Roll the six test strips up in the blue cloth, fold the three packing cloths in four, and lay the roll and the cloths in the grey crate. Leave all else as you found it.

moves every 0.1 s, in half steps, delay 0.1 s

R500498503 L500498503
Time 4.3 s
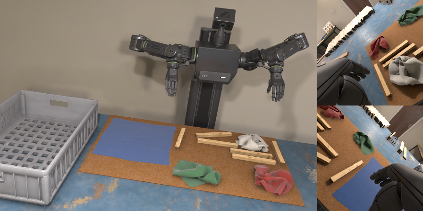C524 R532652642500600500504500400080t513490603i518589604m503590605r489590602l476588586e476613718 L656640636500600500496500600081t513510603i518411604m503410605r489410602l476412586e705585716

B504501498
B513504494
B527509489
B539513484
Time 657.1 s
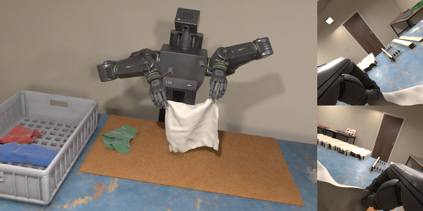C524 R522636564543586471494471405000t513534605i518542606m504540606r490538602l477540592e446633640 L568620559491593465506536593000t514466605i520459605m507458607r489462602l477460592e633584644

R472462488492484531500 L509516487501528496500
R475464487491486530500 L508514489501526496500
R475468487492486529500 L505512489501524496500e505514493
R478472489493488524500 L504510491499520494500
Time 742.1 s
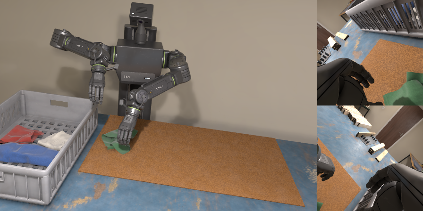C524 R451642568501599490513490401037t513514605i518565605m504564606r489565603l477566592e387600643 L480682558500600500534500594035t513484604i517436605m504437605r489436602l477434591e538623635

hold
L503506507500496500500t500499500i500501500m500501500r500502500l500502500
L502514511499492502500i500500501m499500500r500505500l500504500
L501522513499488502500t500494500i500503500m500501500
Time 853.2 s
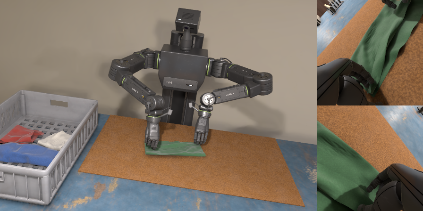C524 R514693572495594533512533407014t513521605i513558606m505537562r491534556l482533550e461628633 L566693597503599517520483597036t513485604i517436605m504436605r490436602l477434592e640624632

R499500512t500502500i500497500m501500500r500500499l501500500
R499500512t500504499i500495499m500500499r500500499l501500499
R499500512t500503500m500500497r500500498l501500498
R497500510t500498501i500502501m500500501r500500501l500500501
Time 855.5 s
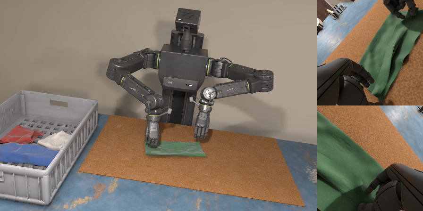C524 R513693576495594533512533407011t513522605i513556606m506536562r492534555l482533550e459627634 L566685596503599516521484596036t513485604i517436605m504436605r490436602l477434592e641621633

L473490476489524505500t500489500i500511500m500511500r500512500l500512500
L463488466485532507500t500489500i500511500m500512500r500512500l500512500
L461490465485534507500t500489500i500511500m500511500r500508500l500510500
L461492465485536507500t500497500i500505500m500506500r500506500e485502490
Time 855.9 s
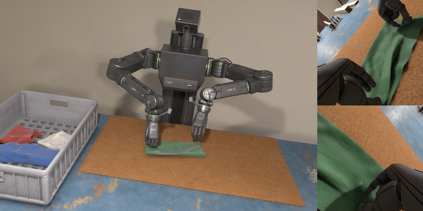C524 R513693576495594533512533407011t513522605i513556606m506536562r492534555l482533550e459627634 L561684591502599510534490593015t513475604i517447605m504447606r489447603l477446592e640621632

L461492465484536508500t500497500i500504500m500504500e487502491
L461492465484536508500m500501499
L461492465484534508500t501494498i500504499m500502499
L461494465484534508500t500499500i500501500m499500500
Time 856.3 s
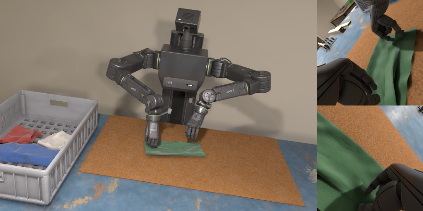C524 R513693576495594533512533407011t513522605i513556606m506536562r492534555l482533550e459627634 L554683585499600501554499584006t513471604i517452605m504452605r489452603l477450592e637621630

L461496465486534510500t500496499i500502499m500501500
L458500466489534509500t499501501i500499500m500499500
L455504466490534507500t500498500i500501500m500501500
L453508466491532509500t500501501i500499501m500500501
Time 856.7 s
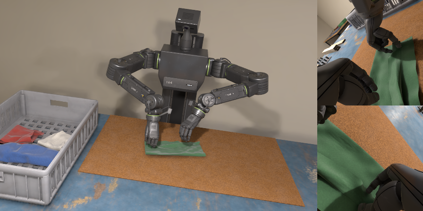C524 R513693576495594533512533407011t513522605i513556606m506536562r492534555l482533550e458627634 L547683578494600495570508571003t513468604i517454605m504453605r489452603l477450592e634623628

L452512468493530507500
L453514469494528508500m500499500
L453516469494528508500
L456524472495526507500e457532482
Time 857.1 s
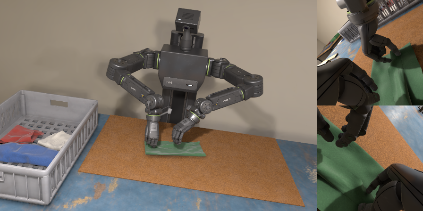C524 R513693576495594533512533407011t513522605i513556606m506536562r492534555l482533550e458627634 L539685572489599493581514557004t513469605i517453606m504452606r489452603l477450592e627626624

L463530476494522505500e458536483
Re505496496 L476538485495514504500e469536488
L487540494
L497534500
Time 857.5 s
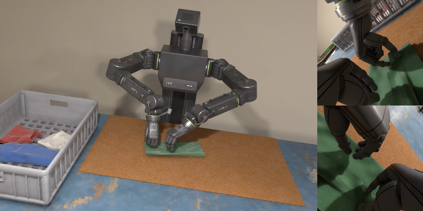C524 R513693576495594533512534407011t513522605i513556606m506536562r492534555l482533550e458628634 L533690568485598492587517546004t513469605i517453606m503452605r489452603l477450592e620631622

L500528503500502500500
hold
L500506503
hold
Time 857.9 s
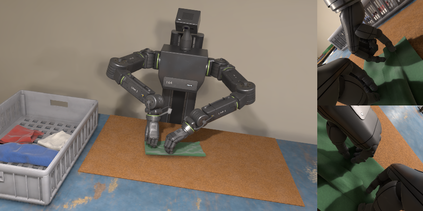C524 R513693576495594533512533407011t513522605i513556606m506536562r492534555l482533550e459627634 L532695568484598492587518545004t513469605i517453606m503452605r489452603l477450592e619635621

hold
R500500507t500496500i499504500
R500498514t500490500i499510500 Lt500501500
R499498519t500489500i500511500
R498496520
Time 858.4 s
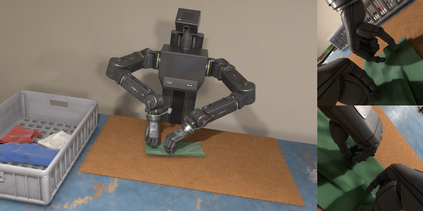C524 R513693577495594533512533407020t513516605i512562606m506536562r492534555l482533550e458627635 L533695568484598492587518545003t513468604i517453606m503452605r489452603l477450592e619635621

R498496520i500506499
R498498523i500504499
R498498523
R498498523 Lt500502500
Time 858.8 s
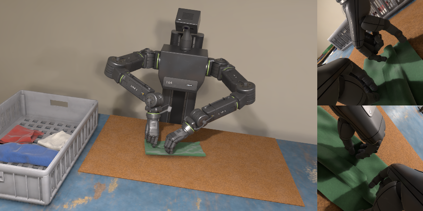C524 R513693580495594533512533406029t513511605i513569605m506536562r492534555l482533550e456626636 L533695568484598492587518545003t513468604i517453606m503452605r489452603l477450592e619635621

R499498519
R500498517i500499501
R498498516i500498501
R498498516
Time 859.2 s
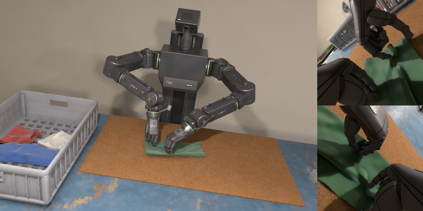C524 R513692583495594533512533406030t513511605i513570605m506536562r492534555l482533550e454625637 L532695568484598492587518545004t513469604i517453606m503452605r489452603l477450592e619635621

R498500516i500498500
R500500514i500498500
hold
Lt500501501
